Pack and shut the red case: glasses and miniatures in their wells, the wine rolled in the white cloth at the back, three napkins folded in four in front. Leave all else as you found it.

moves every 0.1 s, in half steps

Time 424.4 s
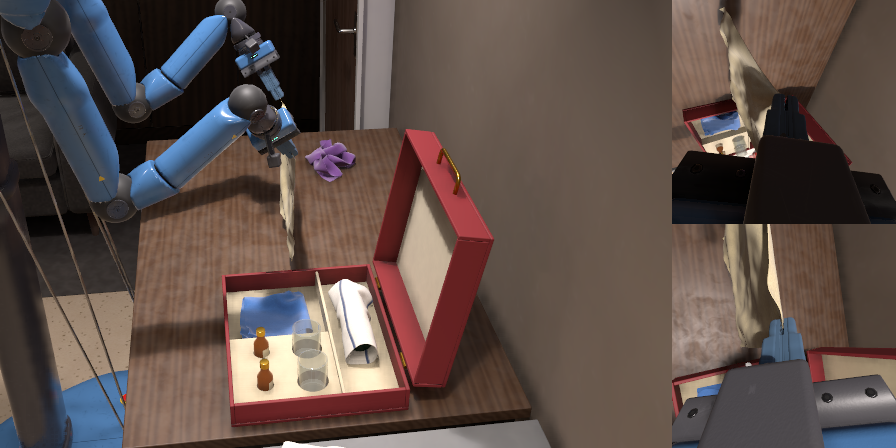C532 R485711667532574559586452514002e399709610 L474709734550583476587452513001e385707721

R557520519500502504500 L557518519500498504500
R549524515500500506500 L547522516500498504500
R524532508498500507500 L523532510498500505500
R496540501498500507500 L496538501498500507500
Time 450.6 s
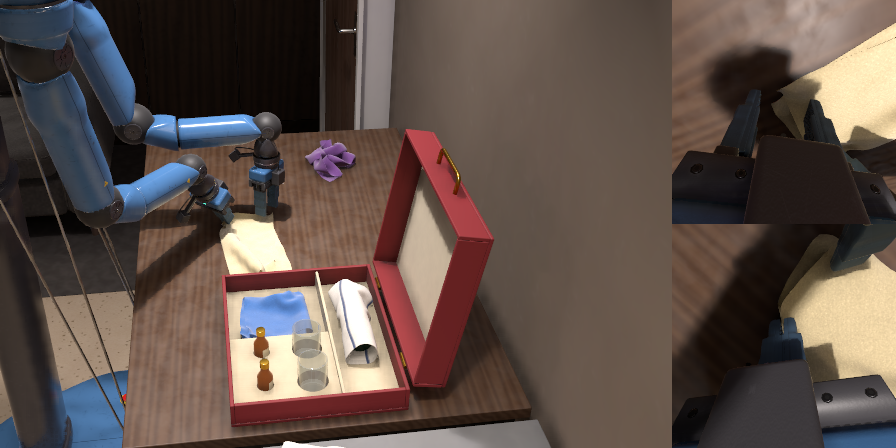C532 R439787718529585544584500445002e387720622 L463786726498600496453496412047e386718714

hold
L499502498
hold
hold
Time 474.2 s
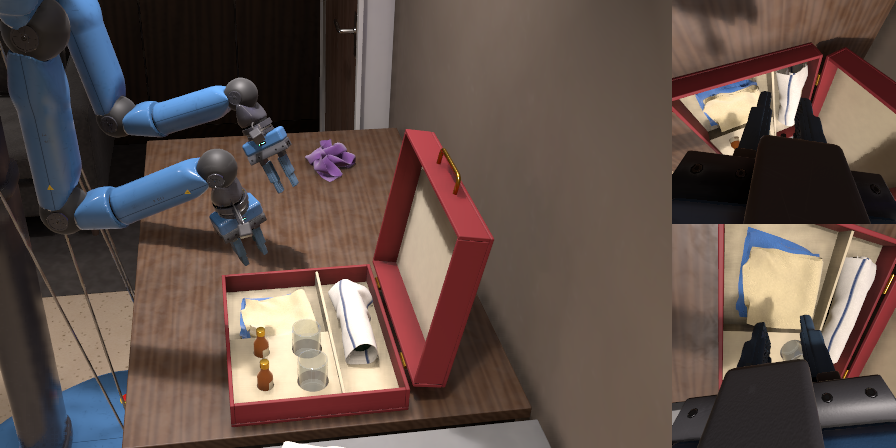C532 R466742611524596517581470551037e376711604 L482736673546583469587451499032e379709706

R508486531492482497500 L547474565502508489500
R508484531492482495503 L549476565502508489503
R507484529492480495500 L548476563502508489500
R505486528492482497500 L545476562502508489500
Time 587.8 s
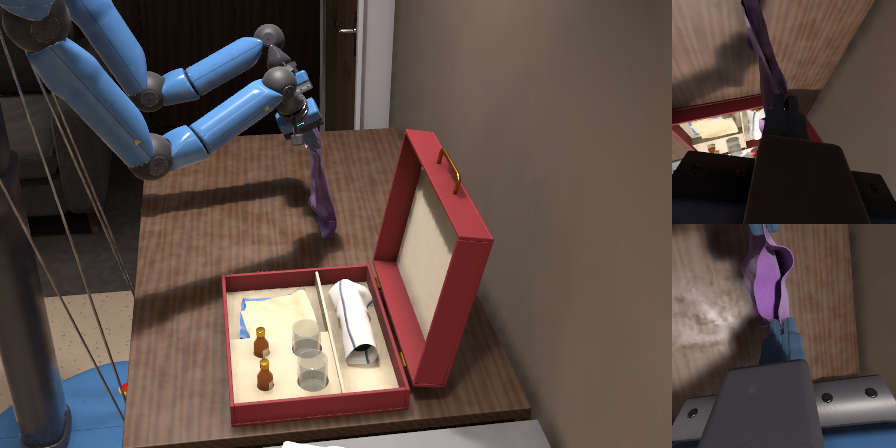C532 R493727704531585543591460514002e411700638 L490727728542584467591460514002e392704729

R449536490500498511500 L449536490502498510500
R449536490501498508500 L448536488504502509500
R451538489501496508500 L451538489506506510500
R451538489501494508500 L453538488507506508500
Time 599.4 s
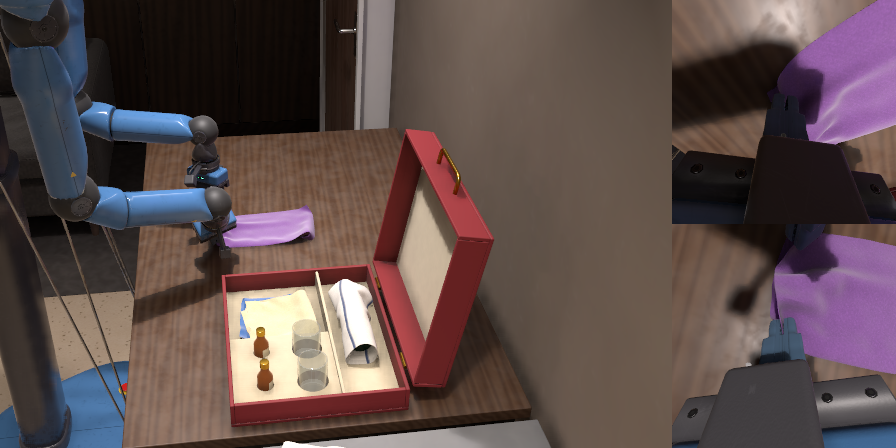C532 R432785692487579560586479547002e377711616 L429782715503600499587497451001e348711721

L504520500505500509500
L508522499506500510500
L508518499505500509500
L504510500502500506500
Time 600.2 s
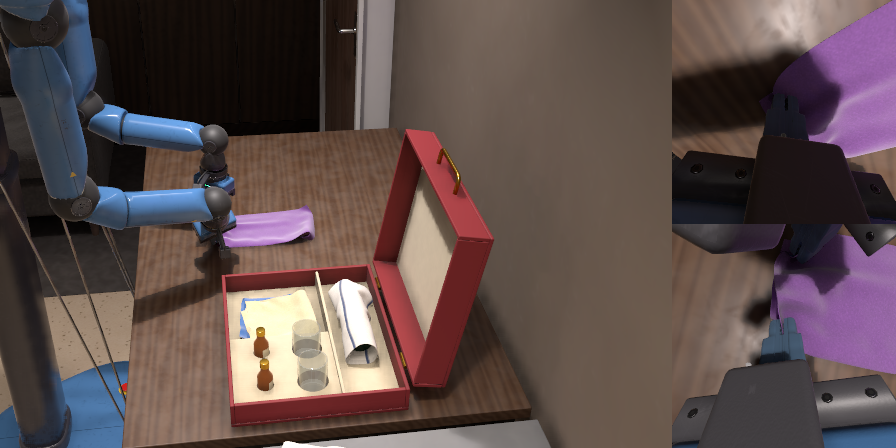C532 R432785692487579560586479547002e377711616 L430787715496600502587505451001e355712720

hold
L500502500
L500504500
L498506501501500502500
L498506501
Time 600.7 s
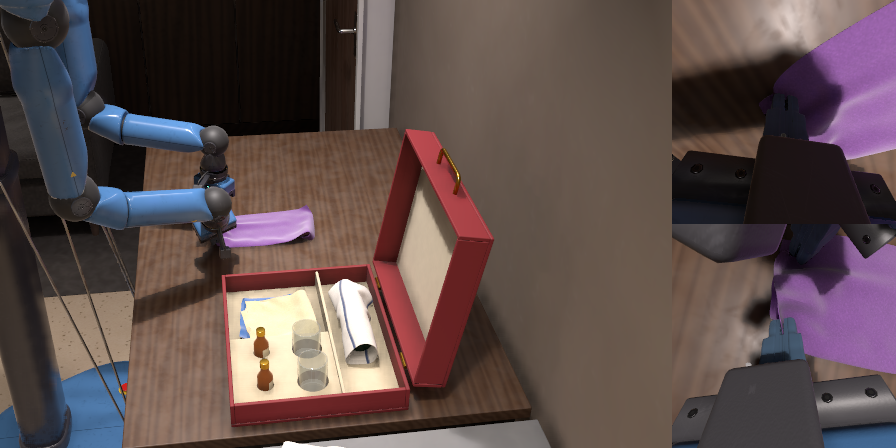C532 R432785692487579560586479547002e377711616 L430788715495600503587505451001e355712720

L500508500
L502508499503500501500
L502506499
L500504500
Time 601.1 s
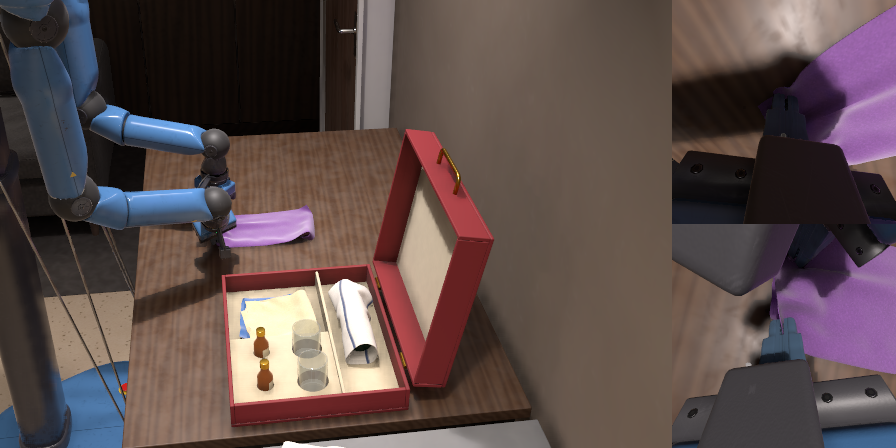C532 R432785692487579560586479547002e377711616 L430789715494600504587507451001e356712720

hold
hold
L496504501501500502510
L494504502501500504500
L493504503
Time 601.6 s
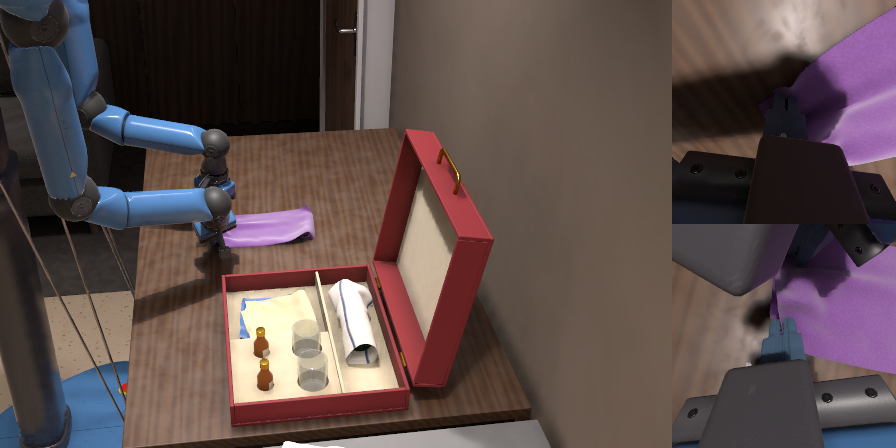C532 R432785692487579560586479547002e377711616 L430789715494600504587507452001e356712720

L491502504501500502515
L493504505
L493504505499500503506
L491504505
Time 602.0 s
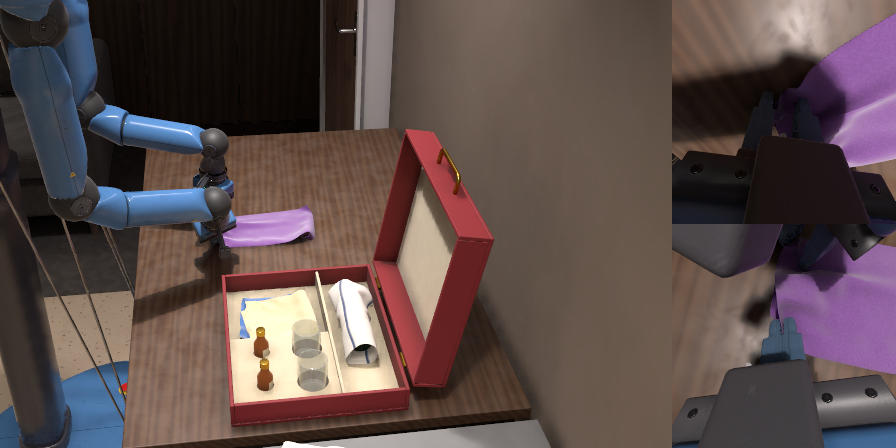C532 R432785692487579560586479547002e377711616 L429789716493600504587508452024e355712720

L491504504500500500506
L491504504
L491504504501500502506
L491504504
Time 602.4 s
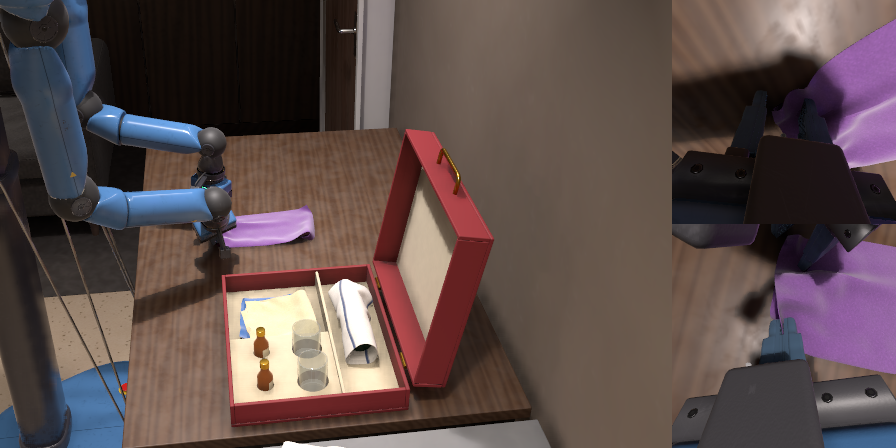C532 R432785692487579560586479547002e377711616 L427789716493600504587508452036e354712720

L491504505501500502506
L491504505
L493504503
L493504503497502499500
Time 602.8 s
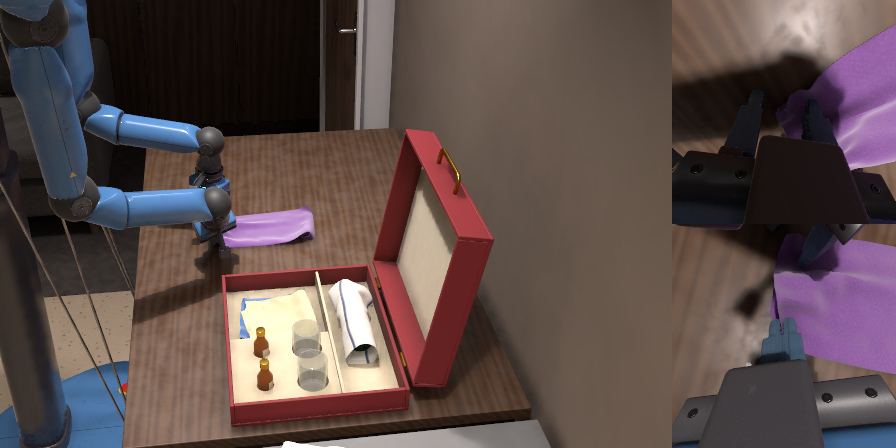C532 R432785691487579560586479547002e377711616 L426788717493600504587508452043e353711721

L494504502496502495500
L496506501495500491500
L496504501494498490500
L496504501495500491500
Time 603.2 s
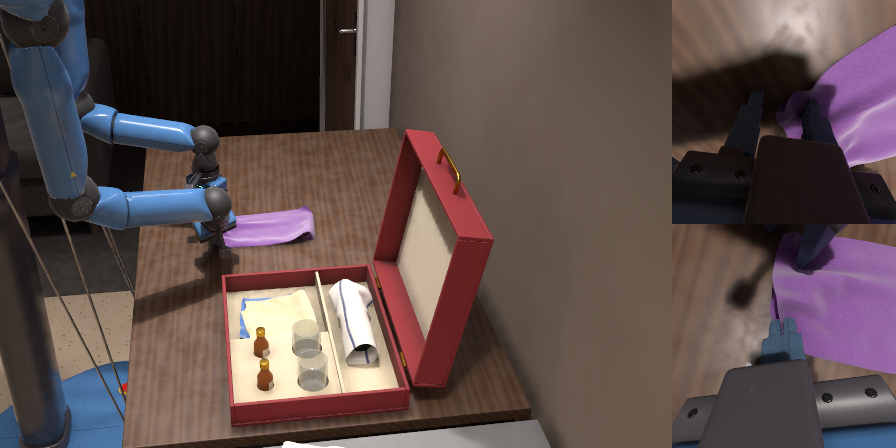C532 R432785692487579560586479547002e377712616 L426789717500600500587500451043e348711721

L500504500497500493500
L500504500499500496500
hold
hold
L500504500500500500496
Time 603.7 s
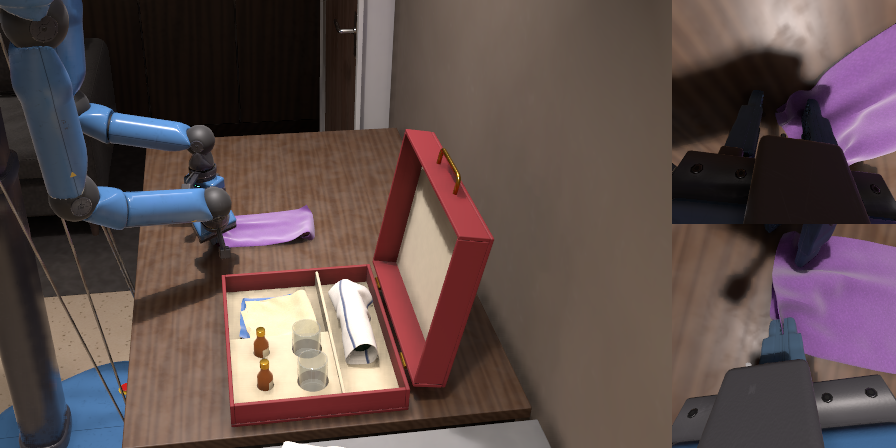C532 R432785692487579560586479547002e377711616 L426789717503600499587496451042e346711721

L502506499500500500491
L504506499
L505506496500500500487
L507506495
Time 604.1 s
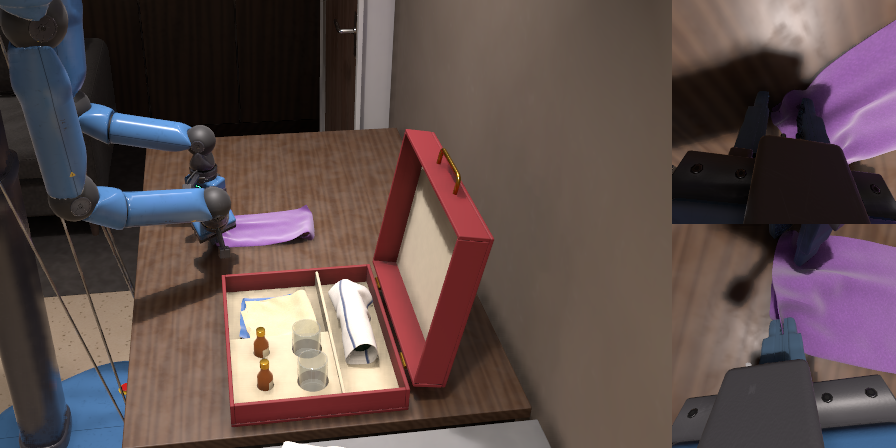C532 R432785692487579560586479547002e377711616 L427789717503600499587496451030e347711721

L504506499500500500493
L504506499
L502506499500500500495
L504508499
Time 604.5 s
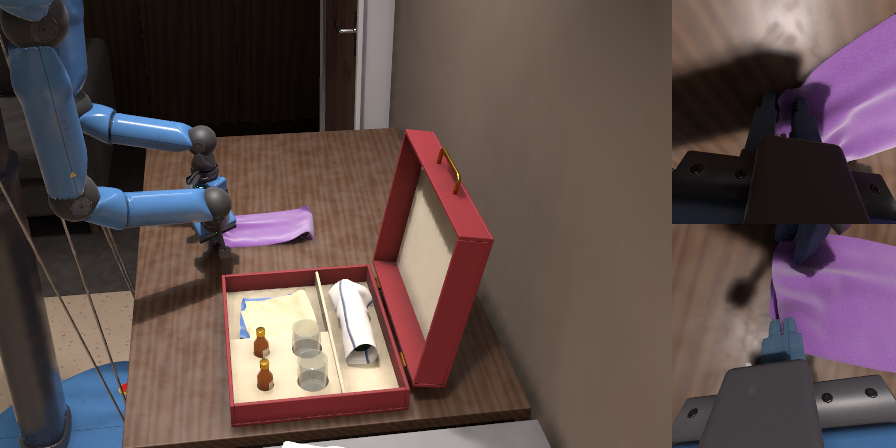C532 R432785691487579560586479547002e377711616 L427789716504600498587496451020e348711721

L502508499501500502497
L504508499
L502508499501500502495
L504508499
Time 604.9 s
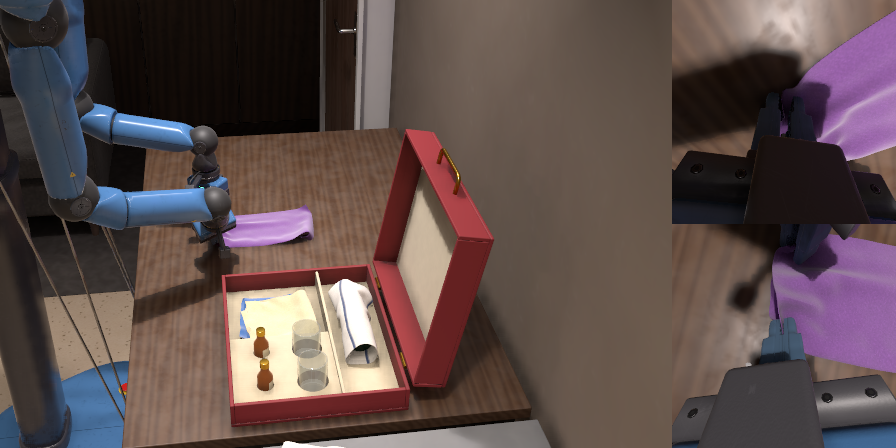C532 R432785691487579560586479547002e377711616 L428789716504600498587496451013e349711721

L501508497501500502496
L501508497
L502508499500500500497
L504508499
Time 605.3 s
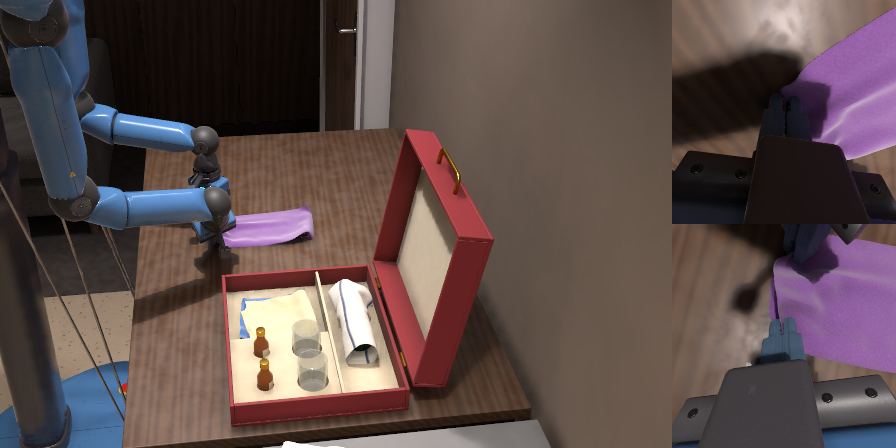C532 R432785692487579560586479547002e377711616 L429789715504600499587496451006e349711721

L503508497
L503508497
L504508499
hold
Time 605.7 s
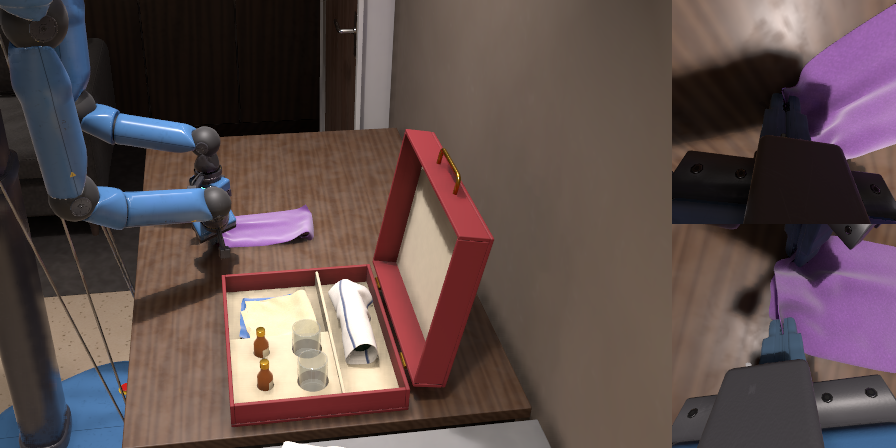C532 R432785692487579560586479547002e377711616 L430789715504600499587496451005e350711721

hold
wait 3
R504490500498502501500 L503490501497496503500
R509478501 L504472500493492505500
R511464502496504500500 L510448503492488507495
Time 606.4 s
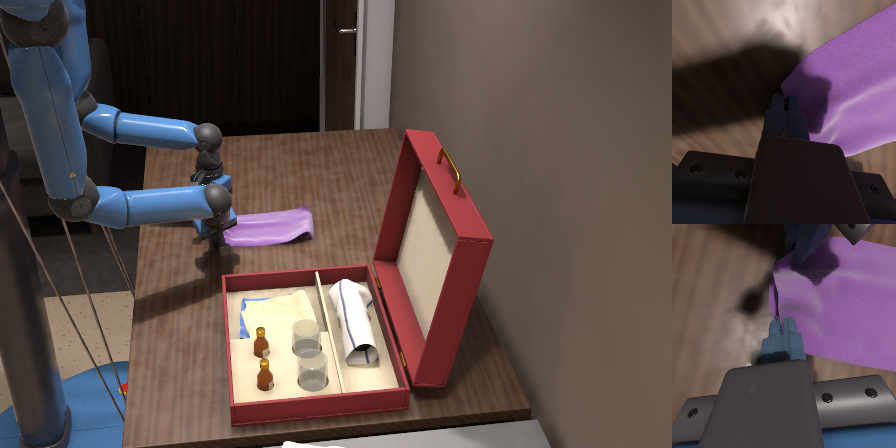C532 R433783692487579560586479546002e377712616 L430786715502600496589497454003e351711720

R514454503494506500500 L511432502488484507500
R517446504493508498500 L517428504487482501500
R524438506494510496500 L521430505487482494500
R526434505493512494500 L526432505487482490500
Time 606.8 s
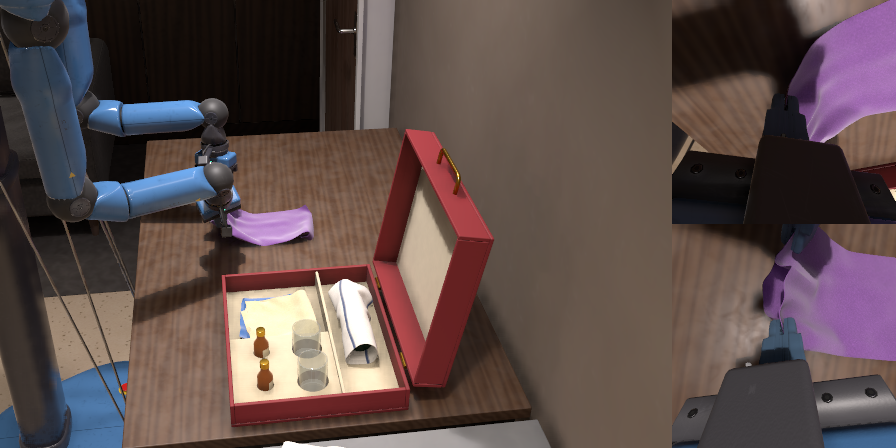C532 R437771692492582556589480542002e376712615 L434771716503599487594493466002e352711720

R528432506493512492500 L528432506487480488500
R528432506493512492500 L528432506489480487500
R527432504495512491500 L527430504488482485500
R526430501496512489500 L526430501487482484500
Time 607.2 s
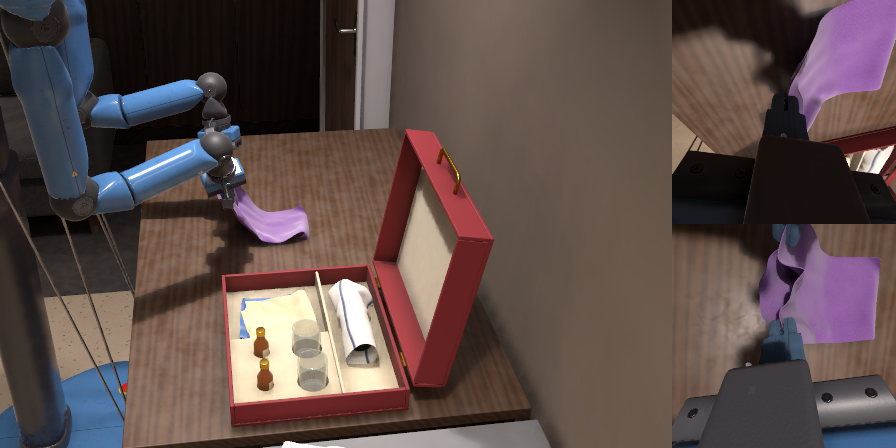C532 R443756693503585552591476534002e377711616 L440756717515597479596481481002e353711720

R525428497497514486500 L525430499487484484500
R525428497497514486500 L525430497487484484500
R524430495497514486500 L525428497487484484500
R522430491498512484500 L523430493487486484500
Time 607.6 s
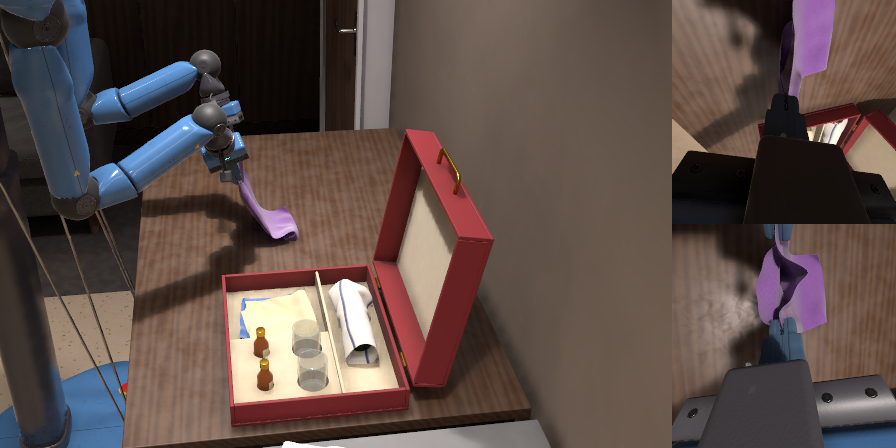C532 R449740693517586549591468525002e378711617 L445740717530591473595468496002e353711720

R521430488498512484500 L521430488487488484500
R520432479498512484500 L517430478489490483500
R517432472498510484500 L515432473489492483500
R514434469498510484500 L516434468487494484500
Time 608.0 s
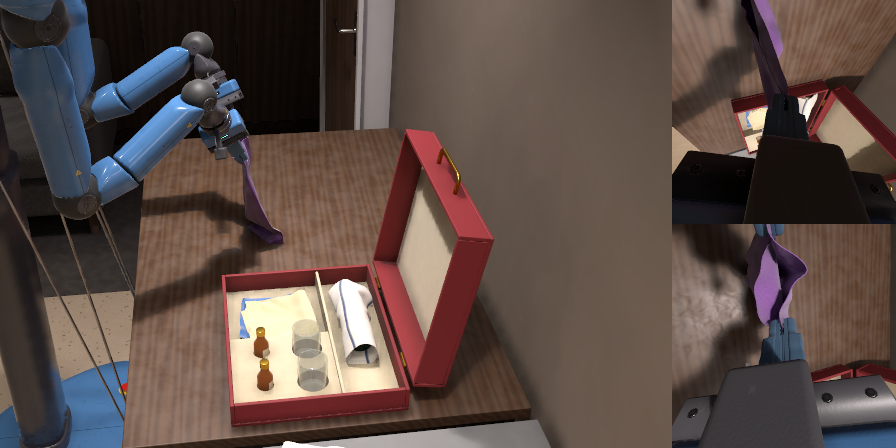C532 R453727689530584546589458519002e378711617 L449726713542585469590458505002e354712720

R515436466498510484500 L515434466487494484500
R514444458499508486500 L514444458490496487500
R512456448498506490500 L512456448494498490500
R510468438497504493500 L510468438496500491500
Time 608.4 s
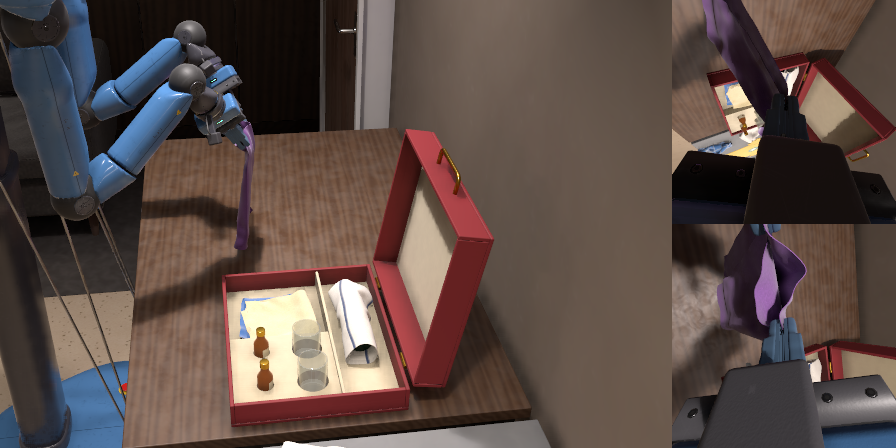C532 R456712679543580543584448513002e377711616 L452712703553577464585448513002e355712720

R510476432498502494500 L508476432497502493500
R509478428498502494500 L509478430498502494500
R509478428498504494500 L509478428499502496500
R509480430498504494500 L509478428499502496500
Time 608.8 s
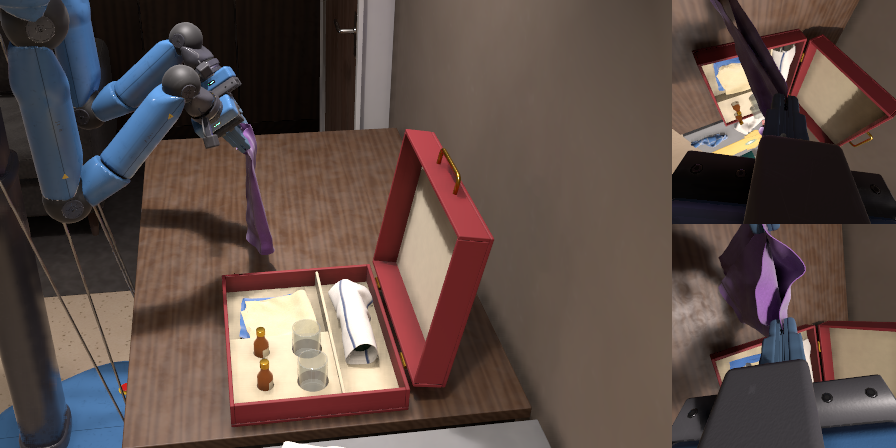C532 R458707663547578541582444512002e374712614 L454707688556574462582445512002e359712720

R509482430496502495500 L509480430498502494500
R509486428 L507486431
R506492427 L504492428497502497500
R506496427 L503496426
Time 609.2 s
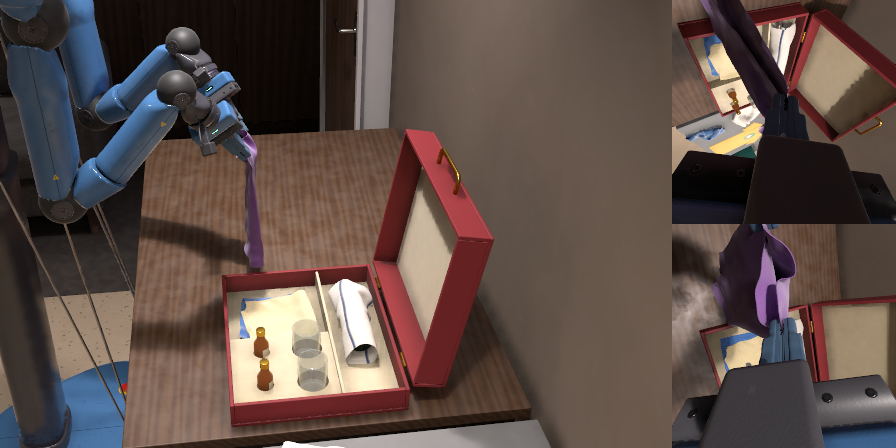C532 R460704647549578539581443513002e372712614 L456704672557572461581443512002e364711717

R506500427 L505498425
R505500425 L505498425498502501500
R505500425 L503498426
R505500425 L504500428497502499500
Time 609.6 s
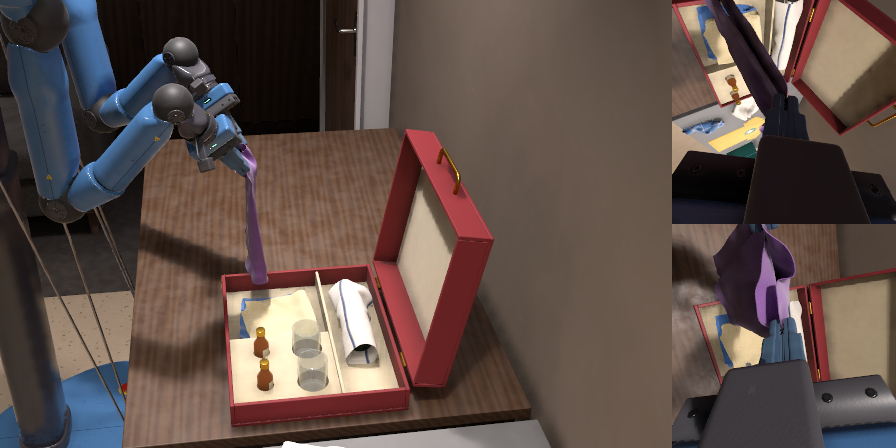C532 R461704633549578539581443513002e373712614 L457704657557572460581443512002e370710712

R504500428 L504500428
R504500428 L504498428497502499500
R503500426 L503498426
R505500425 L503500426497502499500
